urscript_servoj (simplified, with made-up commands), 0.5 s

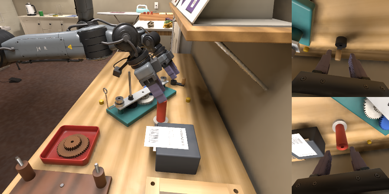R joints 19 -7 -33 80 -12 -69 14, 552 85 132, 42 28 -86, -56 83 0, 50. L joints -15 2 20 103 -14 -48 10, 454 399 56, 63 14 -77, -22 98 0, 47. Torso joints 786. Base. Camera 771 -312 409, -48 69 -54, 82 58 0
right: servoj([0.3357, -0.1175, -0.5835, 1.4009, -0.2134, -1.2006, 0.2419])
right: rq_move(118)
left: servoj([-0.2650, 0.0350, 0.3499, 1.7978, -0.2523, -0.8429, 0.1825])
left: rq_move(126)
set_torso([0.786])
set_base([0.000, 0.000, 0.0000])

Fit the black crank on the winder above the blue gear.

right: servoj([0.3618, -0.1403, -0.5888, 1.3468, -0.2163, -1.1931, 0.2349])
left: servoj([-0.2654, 0.0350, 0.3288, 1.7639, -0.2171, -0.8087, 0.1634])
set_base([0.000, 0.000, -0.0002])
